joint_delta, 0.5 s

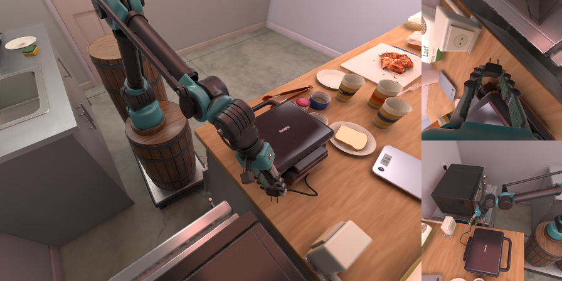R joints -12 21 109 12 58 -112, 948 167 114, 48 28 -83, -71 -42 -56, 35. Camera 1077 -99 647, -55 29 -78, 50 87 -3

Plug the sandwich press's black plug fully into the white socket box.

R457511490364457277487
